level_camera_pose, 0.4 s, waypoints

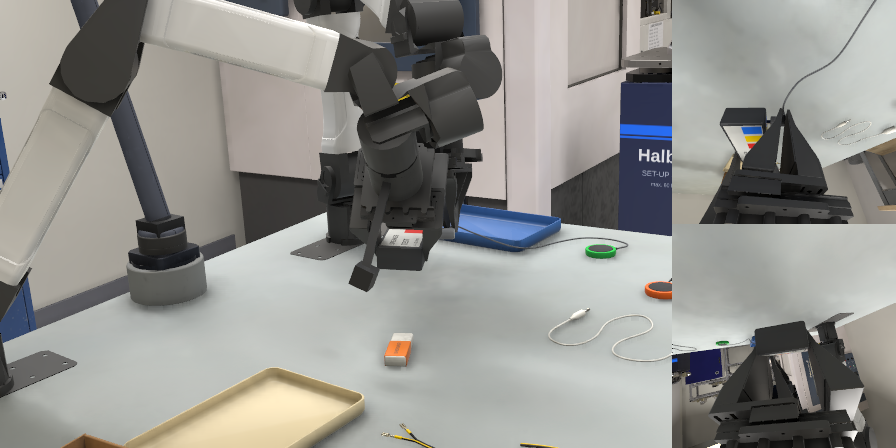R 55 316 985, 13 70 70, -98 -4 22, 52. L 123 311 1071, -2 97 -23, 94 -6 -35, 6. Camera 392, -2 27 96, 100 7 0
R514579496513570570402496522052 L531578518498597477594494465006

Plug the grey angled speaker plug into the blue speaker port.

R514579496512570570403495522041 L531578518497597477593495465000
